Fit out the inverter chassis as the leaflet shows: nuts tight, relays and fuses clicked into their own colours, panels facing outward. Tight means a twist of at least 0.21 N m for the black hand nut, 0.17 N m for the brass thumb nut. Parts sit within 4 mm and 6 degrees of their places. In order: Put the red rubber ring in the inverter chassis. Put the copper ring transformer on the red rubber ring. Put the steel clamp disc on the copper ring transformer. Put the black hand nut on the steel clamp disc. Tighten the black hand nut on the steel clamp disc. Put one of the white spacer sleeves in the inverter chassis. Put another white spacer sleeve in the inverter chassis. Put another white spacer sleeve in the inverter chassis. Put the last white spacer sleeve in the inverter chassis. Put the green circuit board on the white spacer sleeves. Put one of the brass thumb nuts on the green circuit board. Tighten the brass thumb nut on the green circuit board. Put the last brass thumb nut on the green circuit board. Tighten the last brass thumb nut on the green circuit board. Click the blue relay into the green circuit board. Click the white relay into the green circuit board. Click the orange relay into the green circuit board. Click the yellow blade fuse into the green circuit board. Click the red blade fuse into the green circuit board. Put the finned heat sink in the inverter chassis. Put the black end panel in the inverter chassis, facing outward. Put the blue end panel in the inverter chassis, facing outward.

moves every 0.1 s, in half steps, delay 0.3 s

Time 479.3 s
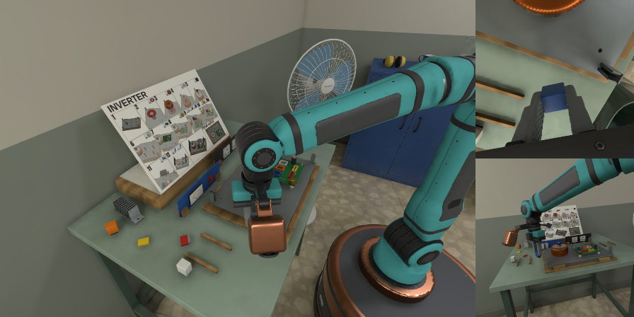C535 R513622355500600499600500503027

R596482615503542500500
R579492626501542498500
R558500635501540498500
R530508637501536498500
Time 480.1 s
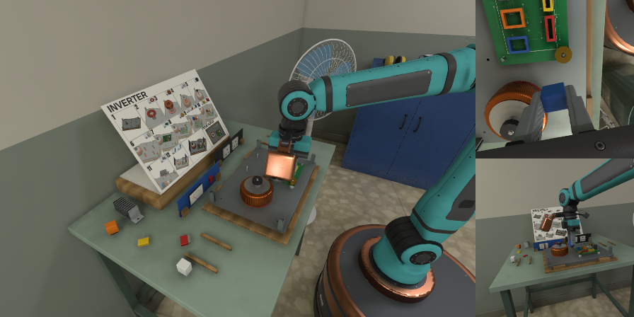C535 R535617395500600498591499459027

R489520538503506500500
R496514517
hold
hold
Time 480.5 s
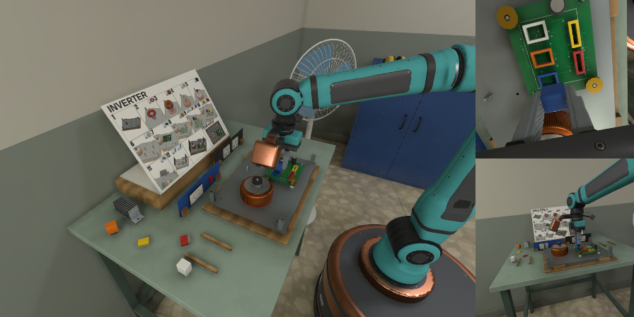C535 R532621407500600499587499451027

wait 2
R502500501
R502502501
R502506501
R502508501
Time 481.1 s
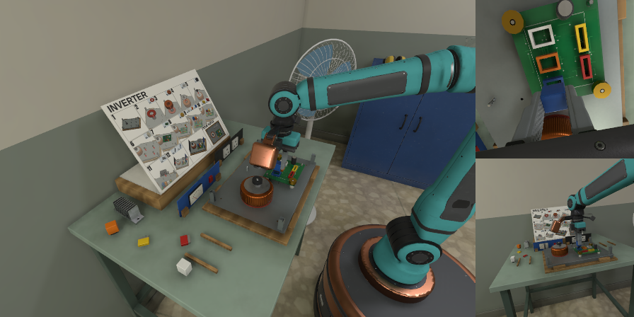C535 R532622408500600500587500451027

R503510500
R503510500
R503510500
R502510501
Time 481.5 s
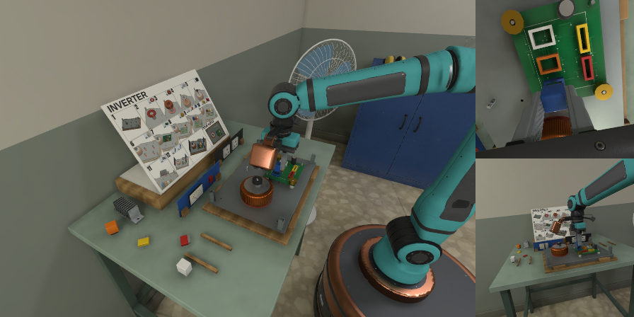C535 R532623408500600500587500451027

R502512501
R502514501
R502516501
R502518501
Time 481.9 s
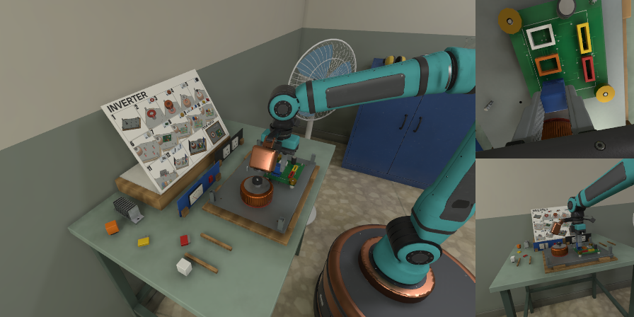C535 R532625408500600500587500451027

hold
hold
hold
R502504501
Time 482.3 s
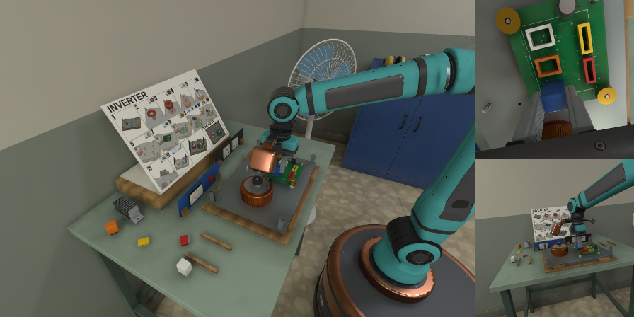C535 R532626408500600500587500451027

R502498501
R502496501
R502494501
hold
hold
R503498500500500500500
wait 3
R503498500500500500515
R503498500500500500507
hold
hold
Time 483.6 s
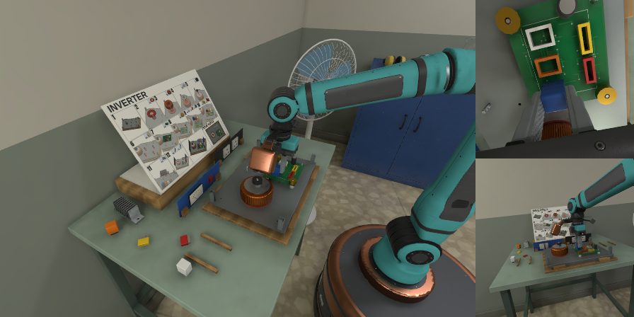C535 R532626408501600499587499451028

hold
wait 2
R502478501502500501500
R500456500
R489436485
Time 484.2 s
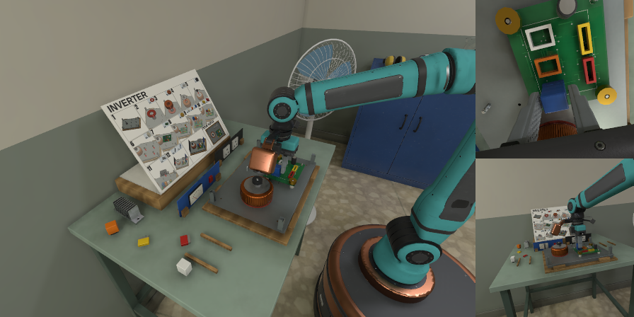C535 R532626408501600499587499451034

R472430465
R444438433500502500500
R421452405500502500508
R405468386
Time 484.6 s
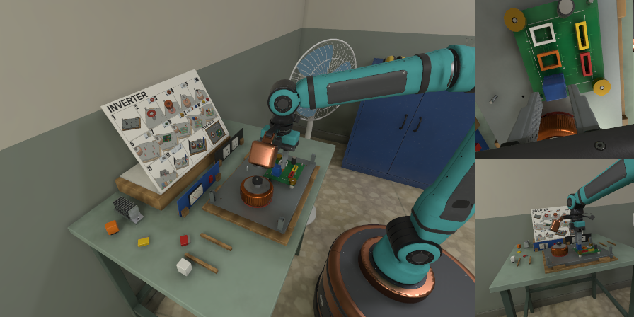C535 R530618406500600500587500451034

R397482377499502502500
R394492374
R393500373
R393506373
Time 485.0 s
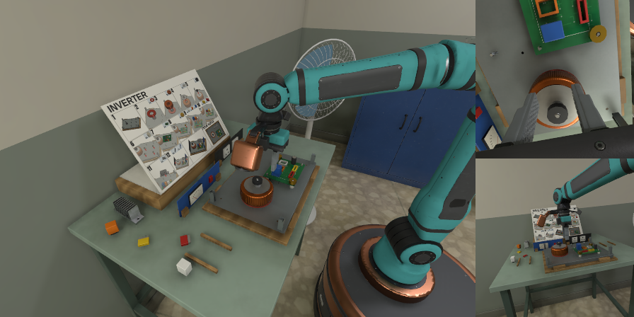C535 R516612390501600501587500450042

R394510374
R394516374499502502500
R394522374
R396528376
